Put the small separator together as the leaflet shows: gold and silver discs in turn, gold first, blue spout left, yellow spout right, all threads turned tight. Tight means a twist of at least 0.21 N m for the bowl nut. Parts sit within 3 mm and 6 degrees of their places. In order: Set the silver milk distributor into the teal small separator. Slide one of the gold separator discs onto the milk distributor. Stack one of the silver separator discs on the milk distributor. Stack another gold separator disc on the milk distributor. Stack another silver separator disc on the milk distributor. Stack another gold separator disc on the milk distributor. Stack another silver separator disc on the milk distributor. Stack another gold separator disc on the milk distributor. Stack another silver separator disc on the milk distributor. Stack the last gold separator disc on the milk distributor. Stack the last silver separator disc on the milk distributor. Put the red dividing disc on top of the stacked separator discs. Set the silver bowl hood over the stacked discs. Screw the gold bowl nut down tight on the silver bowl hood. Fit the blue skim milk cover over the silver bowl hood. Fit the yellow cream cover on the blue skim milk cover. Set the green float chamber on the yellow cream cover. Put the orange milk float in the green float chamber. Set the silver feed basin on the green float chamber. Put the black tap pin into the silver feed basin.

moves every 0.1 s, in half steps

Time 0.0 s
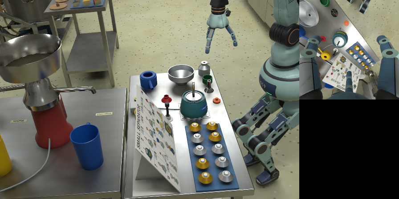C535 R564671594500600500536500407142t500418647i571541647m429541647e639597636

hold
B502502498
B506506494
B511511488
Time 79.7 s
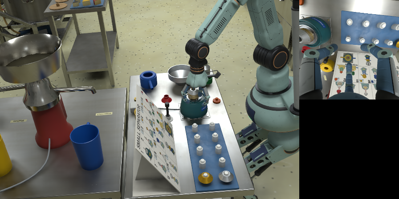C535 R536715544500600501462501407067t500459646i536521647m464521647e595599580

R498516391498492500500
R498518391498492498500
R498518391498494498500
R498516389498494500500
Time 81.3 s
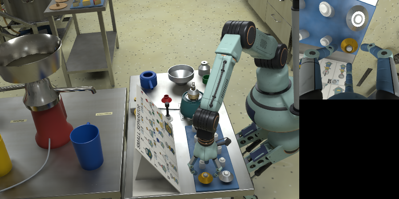C535 R536744471500600501477501403067t500459646i536521647m464521647e573633532

R500508502
hold
hold
hold
R500512500
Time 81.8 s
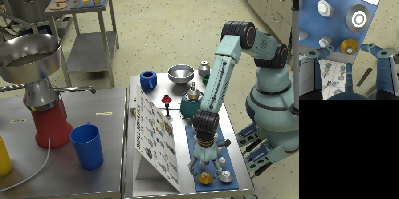C535 R536746471500600500477500403067t500459646i536521647m464521647e572633532

R500528500
R500544500
R500552500
R500542500
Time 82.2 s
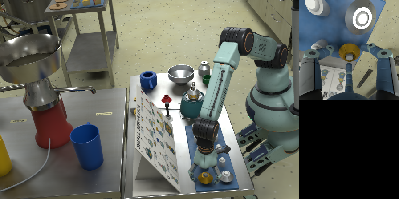C535 R536755471500600501477501403067t500459646i536521647m464521647e571638530

R500526500
R500512500
hold
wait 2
Rt500505500i496498500m504498500
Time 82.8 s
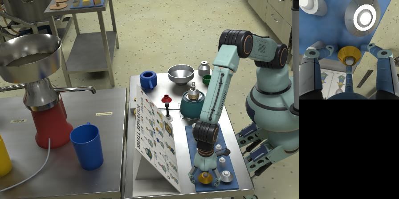C535 R536758471500600500477500403067t500459646i536521647m464521647e570640529

hold
Rt500505500i496497500m504497500
Rt500505500i496497500m504497500
Ri496497500m504497500
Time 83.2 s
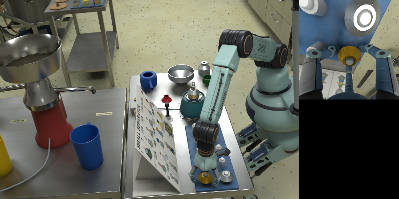C535 R536758471500600500477500403056t500465647i532518647m468518647e570640529

Rt500501500i498499500m502499500
Rt500501500i498499500m502499500
Rt500501500
R500488502
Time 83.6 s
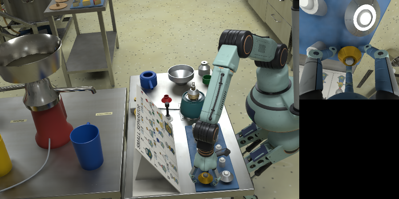C535 R536757471500600500477500403050t500467646i529516647m471516647e570640529

R500468502
R501448516
R500436538500502500500
R499438567500504500500
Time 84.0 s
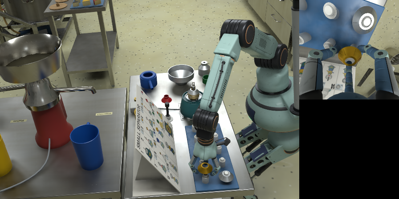C535 R536746477500600500476500403049t500468646i528516647m471516647e572632534

R500454587500504500500
R500464597500504500500
R500468601502506500500
R502468601502506500500
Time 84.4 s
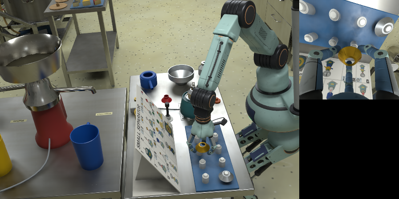C535 R536738498500600500472500404049t500468646i528516647m471516647e575619548

R501468603502506498500
R500468601502506498500
R500468601502508500500
R500470601502508500500
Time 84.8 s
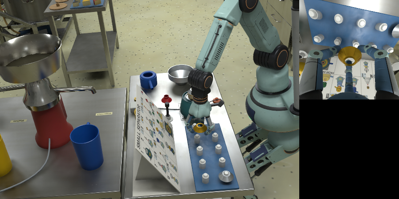C535 R536731520500600500468500405049t500468647i528516647m471516647e580609563

R500470601502506500500
R500468601502506500500
R500468601502508500500
R500468601502508500500
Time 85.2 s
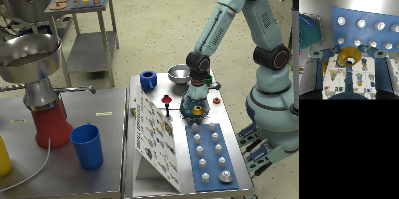C535 R536724542500600500463500407049t500468647i528516647m471516647e588602576

R500468601502506500500
R500468601502506500500
R500468601502506500500
R500468599502506500500
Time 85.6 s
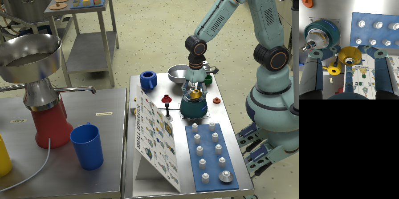C535 R536717565500600499459499409049t500468647i528516647m471516647e598598584

R498470602502506500500
R498474600502506500500
R498478600502506500500
R500502587502504500500
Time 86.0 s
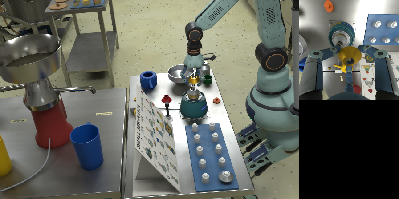C535 R536712586500600499455499411049t500468647i528516647m471516647e605596587

R498538565502504500500
R498564539
R499574516502502500500
R500566502
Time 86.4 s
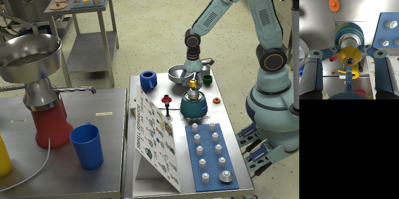C535 R536726593501600500453500412049t500468647i528516647m471516647e596599588

R500550500
R500530500
hold
hold
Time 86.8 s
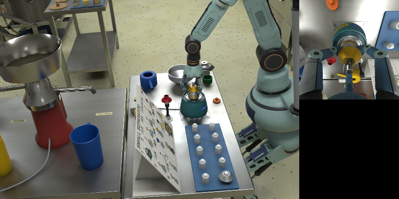C535 R536731593500600500453500412049t500468646i528516647m471516647e590601589

hold
hold
Rt500494500i505503500m495503500
Rt500491500i507504500m493504500
hold
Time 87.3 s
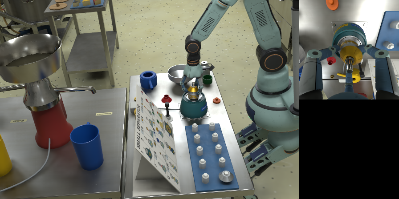C535 R536731593500600500453500412058t500463647i532518647m468518647e590601588

Rt500496500
hold
hold
R500498500
R500480498
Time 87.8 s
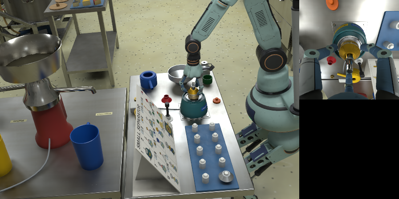C535 R536731593500600500453500412066t500459647i535520647m464520647e590601588

R499456496
R503432483500498500500
R506420465500496500500
R510434438500496500500
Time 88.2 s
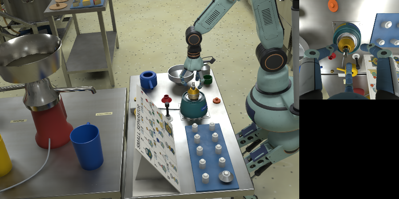C535 R537718589500600500454500411066t500459647i535520647m464520647e601597587

R513462417500496498500
R513494405500494498500
R516516398498494500500
R516526400498494500500
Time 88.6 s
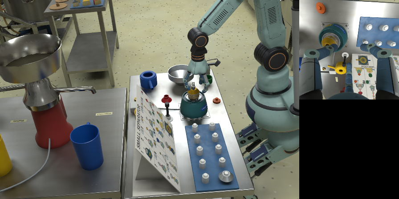C535 R540714569500600501458501409066t500459647i535520647m464520647e605596587

R516528400498494498500
R516530398498492498500
R518530398498492500500
R518530398498494500500
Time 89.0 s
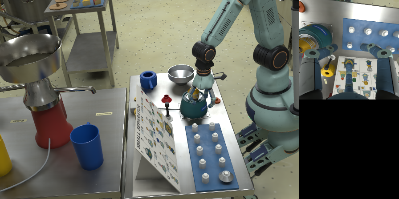C535 R544720548500600501463501407066t500459647i535520647m464520647e597598582

R516530400498494500500
R516532398498492498500
R516530398498492498500
R516530398498494500500
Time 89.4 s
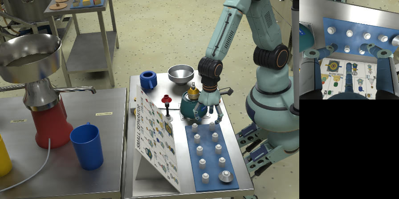C535 R547726526500600501467501405066t500459647i535520647m464520647e589603571

R516530398498494500500
R516532398498492500500
R516532398498494500500
R516530400498494498500
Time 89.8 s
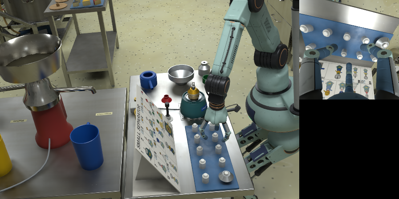C535 R551732504500600501472501404066t500459647i535520647m464520647e584609557

R518530400498494498500
R518530398498494500500
R516528402498496500500
R514528413498496500500
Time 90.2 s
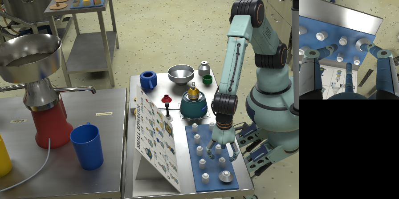C535 R555738482500600501476501403066t500459647i535520647m464520647e582619541

R511526429
R507528456498498500500
R503528481
R499516496
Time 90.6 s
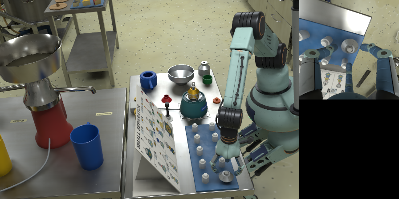C535 R557744472500600501477501403066t500459647i535520647m464520647e581625533

hold
R500500500
hold
hold
R500514500
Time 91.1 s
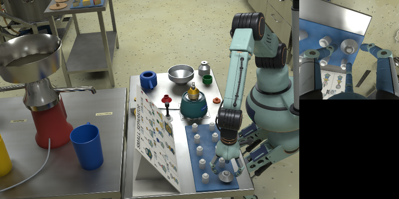C535 R557745472500600500477500403066t500459647i535520647m464520647e581626533

R498530500
R498546500
R498552500
R500544500
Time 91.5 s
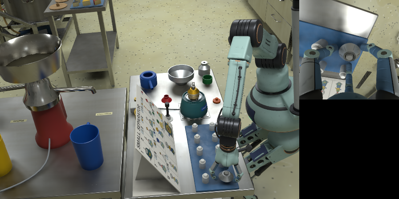C535 R556755472500600500477500403066t500459647i535520647m464520647e579630529

R500528500
R500514500
hold
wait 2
Rt500505500i496498500m504498500
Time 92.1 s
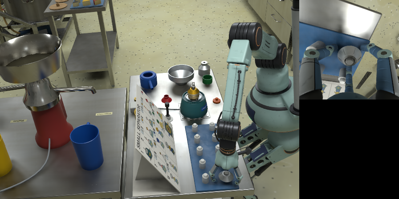C535 R556758472500600500477500403066t500459647i535520647m464520647e578633528

hold
Rt500505500i496498500m504498500
Rt500505500i496498500m505498500
Rt500501500i498499500m502499500
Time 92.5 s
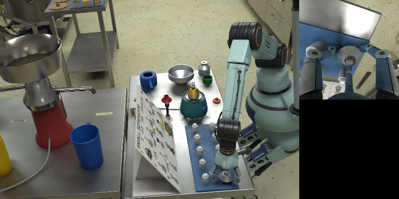C535 R556758472500600500477500403056t500465647i531518647m469518647e578633528

Rt500501500i498499500m502499500
Rt500501500i498499500m501499500
hold
Rm502499500
Rt500501500i499499500
R500488500
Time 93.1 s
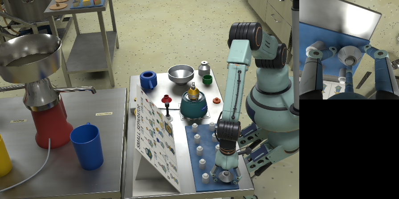C535 R556758472500600500477500403049t500467647i528516647m472516647e578633528

R500466502
R500442510
R496420527500502500500
R492418550500504500500
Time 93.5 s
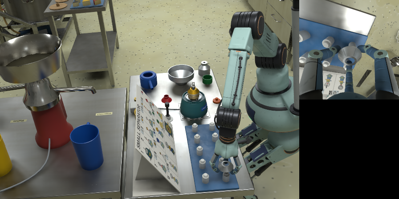C535 R556744476500600500476500403049t500467647i528516647m472516647e580625534

R488434575500504500500
R484454590502504500500
R484466598502506500500
R484472602502506500500
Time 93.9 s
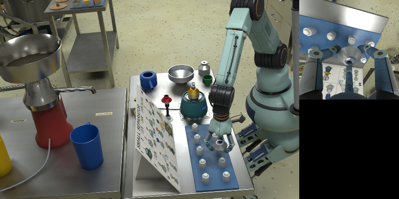C535 R552734496500600500473500404049t500467647i528516647m472516647e583613550

R483474604502506500500
R482474602502506500500
R482474602502508500500
R484474602502508500500
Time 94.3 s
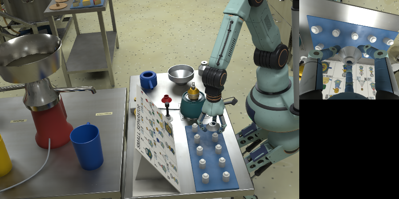C535 R549728518500600500468500405049t500467647i528516647m472516647e587605565

R484474602502506500500
R484474602502506500500
R482474600502508500500
R482472602502508500500
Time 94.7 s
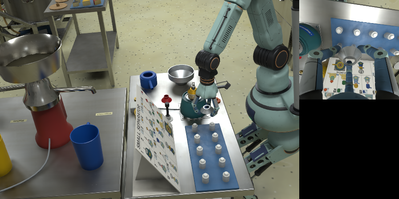C535 R545722540500600500463500407049t500467647i528516647m472516647e593600577

R482472602502506500500
R482474602502506500500
R482474602502506500500
R482474602502506500500
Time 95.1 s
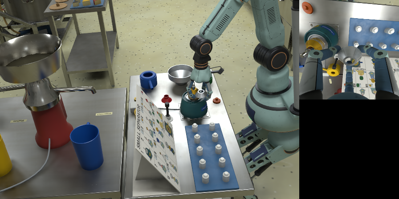C535 R541717563500600499459500409049t500467647i528516647m472516647e602597585

R482474602502506500500
R482476602502506500500
R480478603502506502500
R483500592
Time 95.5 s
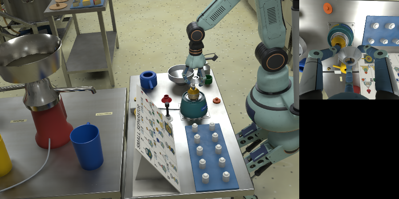C535 R538712585500600499455499411049t500467647i528516647m472516647e606596587

R485532571502504500500
R489558546
R495574521502502500500
R499570506
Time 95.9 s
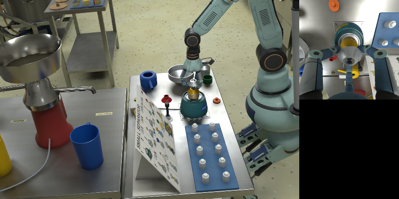C535 R536725593501600500453500412049t500467647i528516647m472516647e596598588

R500552502
R500530500
R500512500
hold
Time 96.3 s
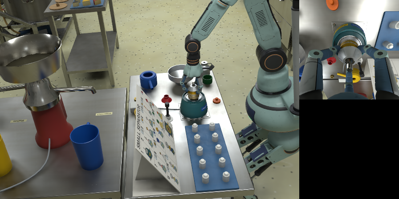C535 R536731593500600500453500412049t500467647i528516647m472516647e590601588

hold
hold
Rt500492500i507505500m492504500
hold
Rt500493500
